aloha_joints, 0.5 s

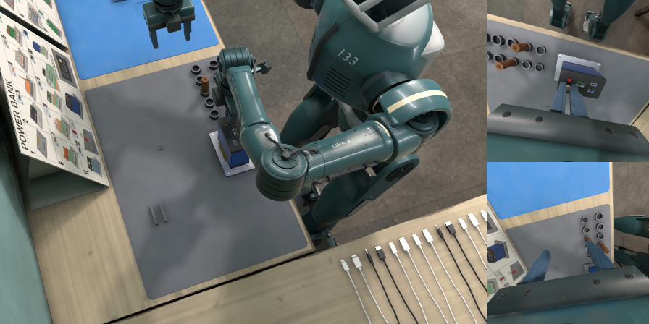R joints 125 55 -122 114 -73 81 -38, 411 -251 184, -1 0 -100, -100 0 1, 70. L joints 100 10 -99 110 -83 80 98, 334 -30 130, 0 0 -100, 0 100 0, 9. Torso joints 412. Base. Camera 662 723 1432, -21 -42 -88, -93 35 6
[1.750, 0.180, -1.728, 1.914, -1.446, 1.400, 1.707, 0.09, 2.178, 0.957, -2.127, 1.983, -1.271, 1.409, -0.664, 0.64, 0.412, 0.000, 0.000, 0.000]

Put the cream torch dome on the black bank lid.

[1.731, 0.185, -1.747, 1.882, -1.466, 1.389, 1.670, 0.00, 2.179, 0.959, -2.127, 1.984, -1.271, 1.409, -0.664, 0.64, 0.412, 0.000, 0.000, 0.000]
